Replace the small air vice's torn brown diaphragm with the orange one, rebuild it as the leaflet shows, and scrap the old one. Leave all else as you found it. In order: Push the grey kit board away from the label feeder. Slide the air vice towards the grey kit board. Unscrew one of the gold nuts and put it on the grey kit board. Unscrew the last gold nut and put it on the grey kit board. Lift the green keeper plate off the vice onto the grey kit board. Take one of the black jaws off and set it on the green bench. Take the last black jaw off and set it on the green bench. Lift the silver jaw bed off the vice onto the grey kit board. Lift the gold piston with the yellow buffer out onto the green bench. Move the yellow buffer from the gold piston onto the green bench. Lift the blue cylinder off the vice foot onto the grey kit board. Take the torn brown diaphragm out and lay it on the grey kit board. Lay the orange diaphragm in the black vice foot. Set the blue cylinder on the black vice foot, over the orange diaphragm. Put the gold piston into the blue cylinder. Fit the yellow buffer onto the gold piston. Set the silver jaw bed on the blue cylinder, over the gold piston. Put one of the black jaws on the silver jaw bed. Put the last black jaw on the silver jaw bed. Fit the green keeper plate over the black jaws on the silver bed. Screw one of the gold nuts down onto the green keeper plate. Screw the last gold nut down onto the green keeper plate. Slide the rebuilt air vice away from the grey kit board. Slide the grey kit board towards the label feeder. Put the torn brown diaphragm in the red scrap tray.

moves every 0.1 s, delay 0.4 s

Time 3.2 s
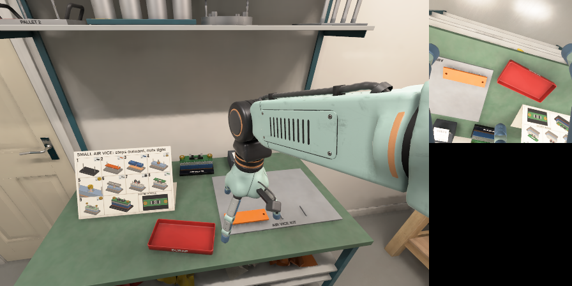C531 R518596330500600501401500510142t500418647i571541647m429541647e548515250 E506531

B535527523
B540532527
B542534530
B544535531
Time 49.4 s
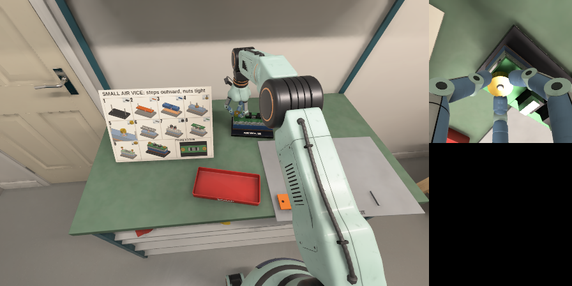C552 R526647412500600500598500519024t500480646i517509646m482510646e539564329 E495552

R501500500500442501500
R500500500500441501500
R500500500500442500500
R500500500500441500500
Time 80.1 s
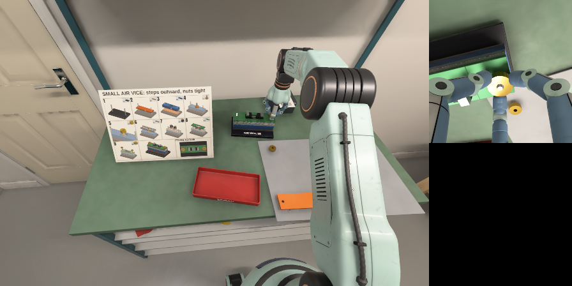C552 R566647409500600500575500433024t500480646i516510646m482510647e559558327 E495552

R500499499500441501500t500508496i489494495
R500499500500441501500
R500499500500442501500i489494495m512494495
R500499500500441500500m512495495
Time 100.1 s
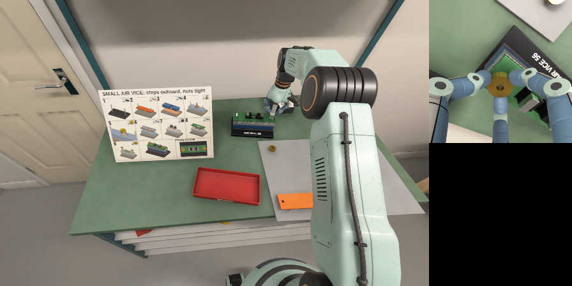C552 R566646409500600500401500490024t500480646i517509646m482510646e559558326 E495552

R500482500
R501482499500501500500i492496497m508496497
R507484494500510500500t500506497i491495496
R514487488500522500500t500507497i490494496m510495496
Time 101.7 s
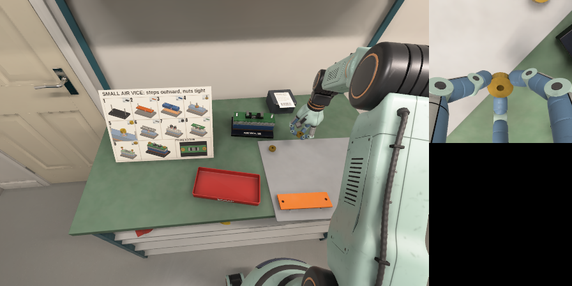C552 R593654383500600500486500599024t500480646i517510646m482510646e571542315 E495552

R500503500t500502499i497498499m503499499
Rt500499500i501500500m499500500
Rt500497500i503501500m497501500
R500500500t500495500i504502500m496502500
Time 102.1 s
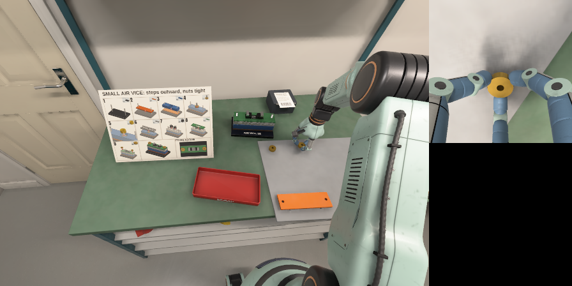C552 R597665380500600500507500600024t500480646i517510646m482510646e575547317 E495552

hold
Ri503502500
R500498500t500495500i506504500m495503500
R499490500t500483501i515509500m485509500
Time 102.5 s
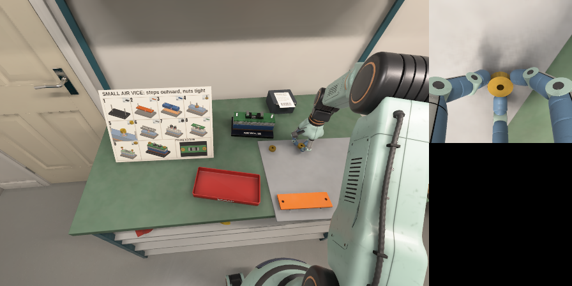C552 R597666380500600500507500600029t500477646i519511647m480511646e575547317 E495552

R498480501t500472501i524514500m476514500
R493468505t500475500i522513500m478513500
R487460509m486508500
R479459515
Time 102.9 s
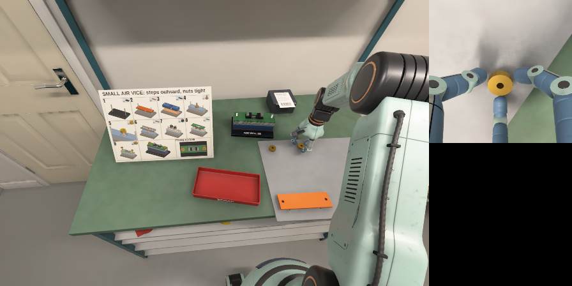C552 R597665380500600500507500600041t500472646i525514647m475514646e575547317 E495552

R471464519
R466473524
R462480527
R459487528
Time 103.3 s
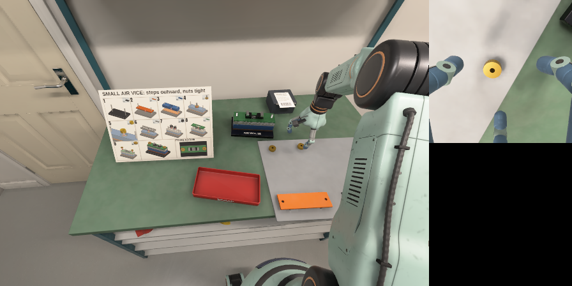C552 R593650383500600501507499600095t500444646i548527647m452527647e572541314 E495552

R457491529
R457496529
R457499529500500500500
R459503528
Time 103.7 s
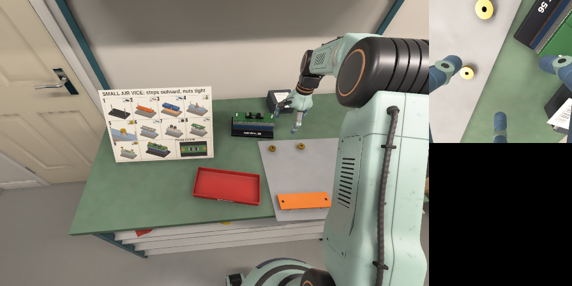C552 R577639393500600500507500600097t500443646i549528647m451528647e565540315 E495552

R461505526
R469505521
R479504514
R490502507
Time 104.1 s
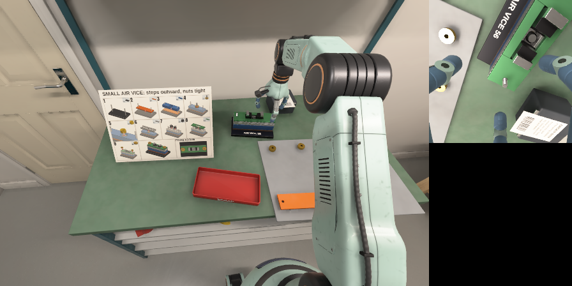C552 R558637406501600500507500600097t500443646i549528647m451528647e556549322 E495552

hold
hold
R500500500
hold
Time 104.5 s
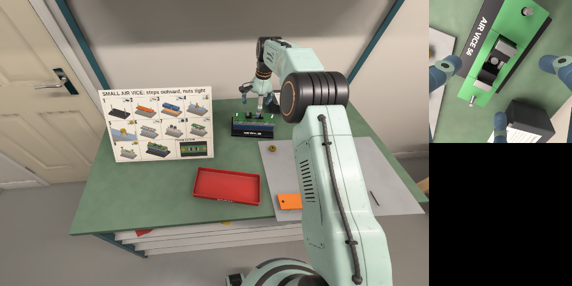C552 R546639414501600500507500600097t500443646i549528647m451528647e550561328 E495552

R500501501
R500501501
hold
hold
R500506500
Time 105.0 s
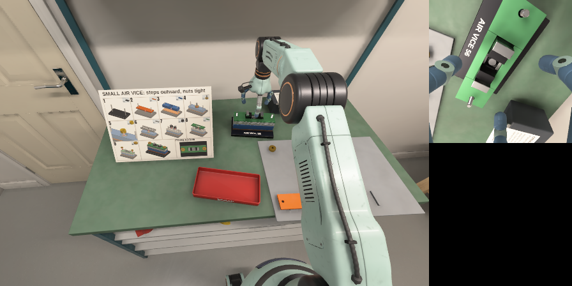C552 R546639414500600500507500600097t500443646i549528647m451528647e549562329 E495552

R500513500
R500520500
R500524500t500507500i495497500m505498500
R500522499t500513500i490494500m510495500
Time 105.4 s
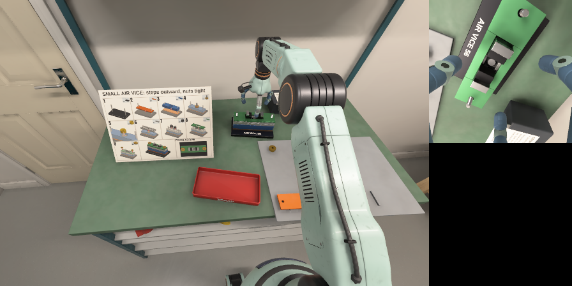C552 R546639414500600500507500600097t500443646i549528647m451528647e549562329 E495552

R500516500i490494500m510494500
R500507500t500511500i490494500m510494500
R500503500500499500500t500498500i490494500m510494500
Ri489494500m511494500
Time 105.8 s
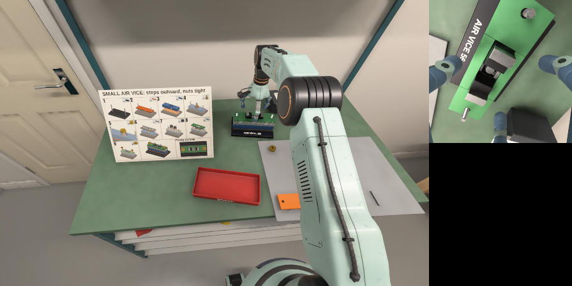C552 R546647414500600500507500600095t500445646i548528647m452528647e549565330 E495552

R501501501500501500500t500502500i499499500m501499500
Rt500510499i499498499m501498499
Rt500516498i496495498m504495498
Ri488492496m512492496
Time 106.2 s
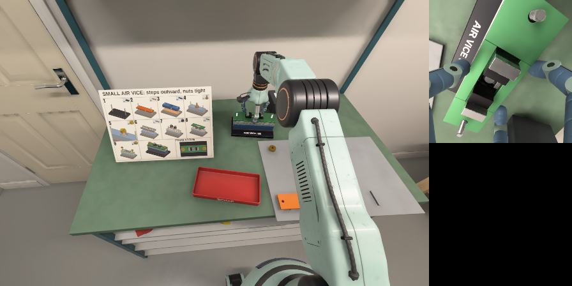C552 R546651414500600500507500600072t500453647i537522647m464522647e549567331 E495552

Rm511491496
hold
Ri495492498m505492498
R500496500i496492498m505491498
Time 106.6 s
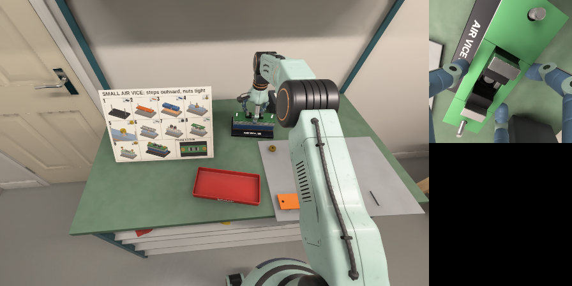C552 R546651414500600500507500600067t500453647i533521647m468521647e549567331 E495552

R500488500
R500478500i497491498m504491498
R500468500
R504465497500499500500
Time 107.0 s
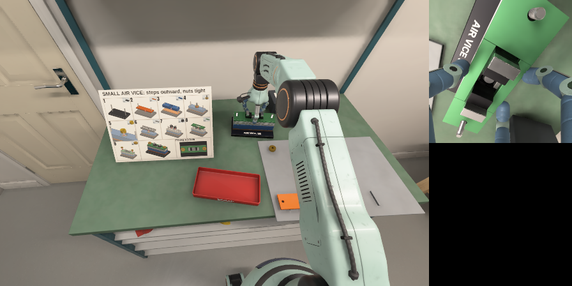C552 R546651414500600500508500600061t500453647i528520645m473520645e549567331 E495552

R511469489500498500500
R521480480500497500500i494493498m506493498
R531493471500496500500
R536504466499496500500
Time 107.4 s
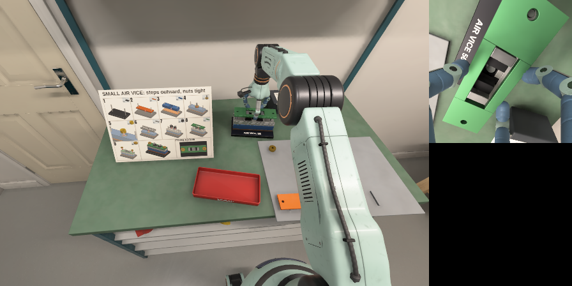C552 R546643414500600500507500600061t500453647i528520645m472520645e549563329 E495552

R536512465499495500500
R535519467500495500500
R534524468500496500500
R531528471499496500500
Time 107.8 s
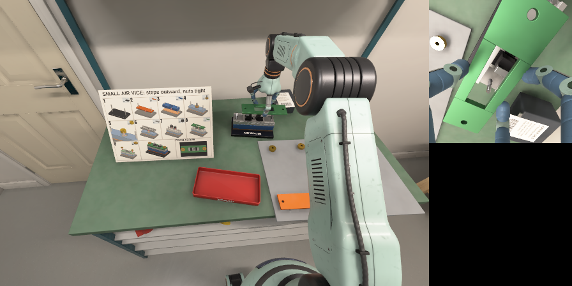C552 R555634406500600501503499600061t500453647i528520645m473520645e554549322 E495552

R527533475499496500500
R521538480
R513538487500499499500
R507530493500499499500
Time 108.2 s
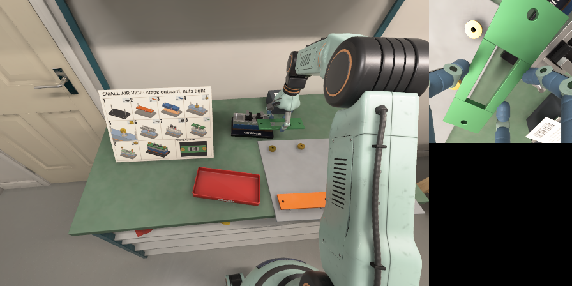C552 R570642391500600501496499600060t500453647i527520645m473520645e561540315 E495552

R502518497
R500509499t500507499i497496499m503496499
R499504500t500499500i499500500m501500500
Rt500498500i502501500m498501500
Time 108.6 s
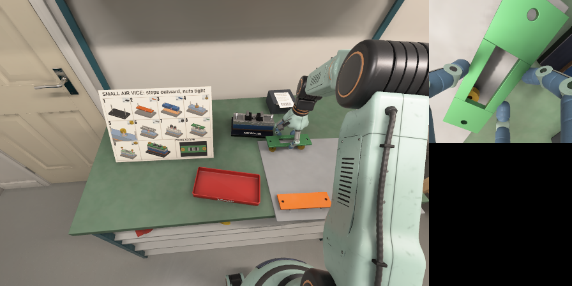C552 R580659383500600500492500600060t500453647i527520645m473520645e566542316 E495552

Rt500496500i504502500m496502500
Rt500491500i516507501m484507501
Rt500486500i520508501m480508501
Rt500493500i516506501m484506501
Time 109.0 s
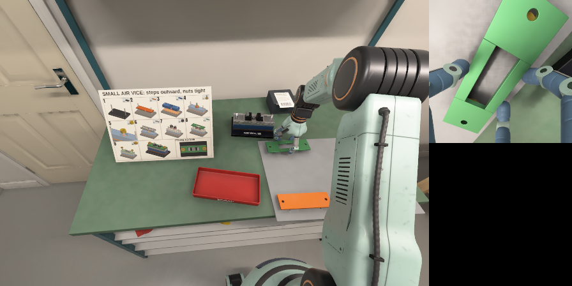C552 R581664382500600500491500600061t500452647i527521645m473520645e567545318 E495552

Rt500501500
Ri503500500m496500500
R500495500t500514500i491493500m509493500
R500485501t500514500
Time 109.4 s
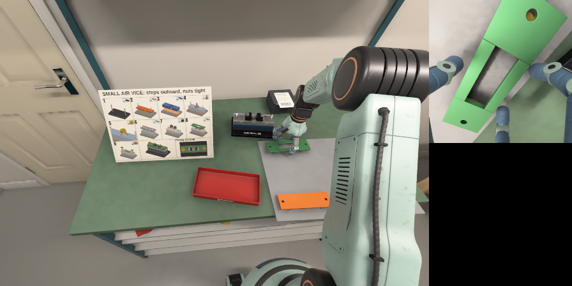C552 R580664382500600500491500600086t500442647i540526647m460526647e566545318 E495552

R497473503i490494500m510494500
R492462506500501500500t500511500i490494500m511494500
R484457511500502500500t500512500i489494500m511494500
R476460517500503500500t500512500i489494500m511494500
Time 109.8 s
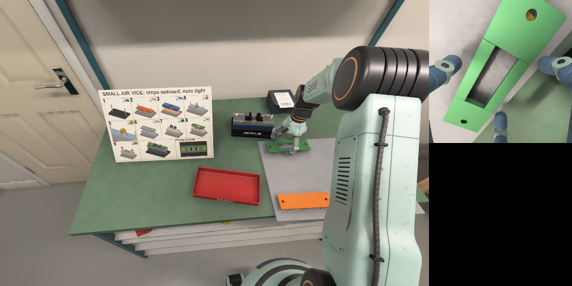C552 R580663382500600500491500600092t500445647i546527647m453527647e566544318 E495552

R468468523499503500500t500502499i497498499m503498499
R463477528499504500500t500506498i492495497m508495497
R460487530500505500500t500502499i497498499m503498499
R458494531500505501500t500507499i493496498m507496498
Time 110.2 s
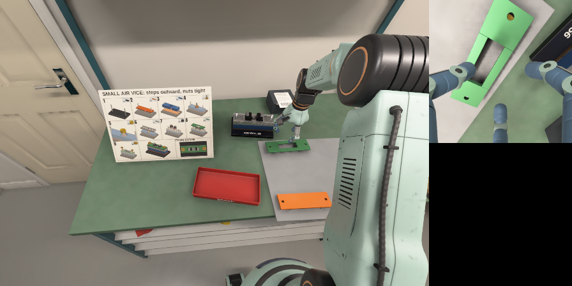C552 R577648385500600501493499600060t500462647i533519647m467519647e563538313 E495552

R458500530500504501500t500509498i490495497m510494497
R459505529501504500500t500501501i501501501m499501501
R464506526501504500500t500500501i500500501m501500501
R474506519500503500500t500496502i506503503m494503503
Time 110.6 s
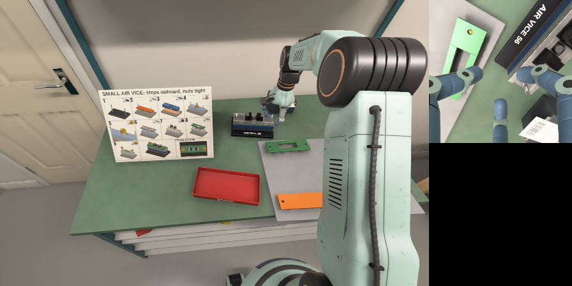C552 R561637396501600500499500600042t500469645i525514645m475514645e556541316 E495552

R485505511
R494502504
R499500501501500501500
hold
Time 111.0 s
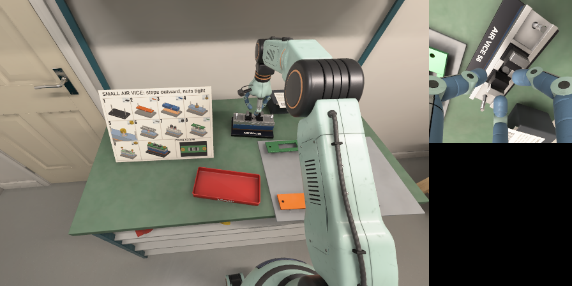C552 R543638408501600500506500600035t500473646i522513645m479512645e548554325 E495552

hold
hold
R500503499
R501507499
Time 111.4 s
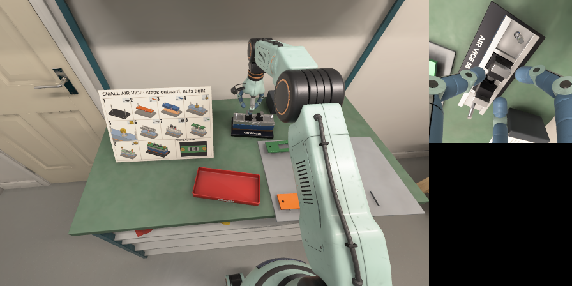C552 R539639412500600500507500600041t500471647i525514647m476514647e546559327 E495552

R501513500
R500519501
R500519500
R500514500t500505500i495497500m505498500
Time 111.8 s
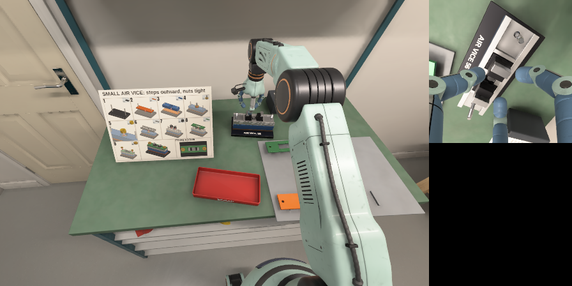C552 R539640411500600500507500600041t500471647i525514647m475514647e546559327 E495552

R500508500
Rt500505500m505497500
Rt500505500i495497500m505497500
R500500500t500502499i497498498m503498498
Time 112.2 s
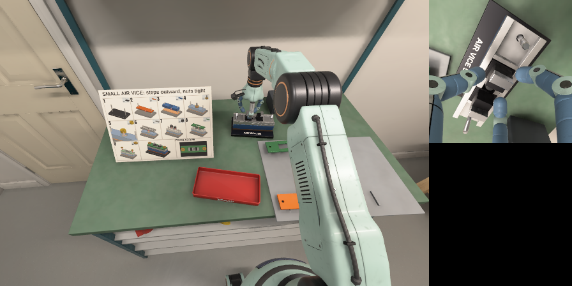C552 R539647411500600500507500600041t500471647i525514647m475514647e546561328 E495552

Rt500504498i494496497m507496496
Rt500504498i493496497m508495496
Ri493497497m507496497
hold
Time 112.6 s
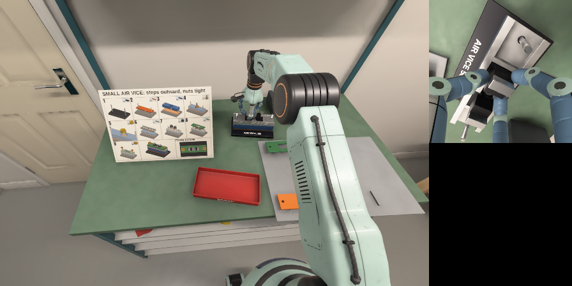C552 R539649411500600500507500600029t500478647i519511647m480512647e546562328 E495552

Rt500504498
hold
hold
R500499499
hold
R500499500
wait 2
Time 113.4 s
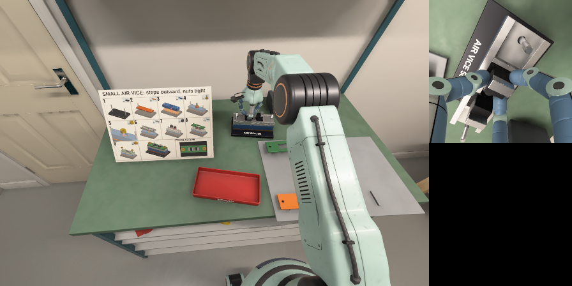C552 R539649411500600500507500600027t500478646i519510646m481510646e546562328 E495552

R500495500
R500490500
R500485500
R500481498
R496481492500499500500t500505498i493497497m508496497
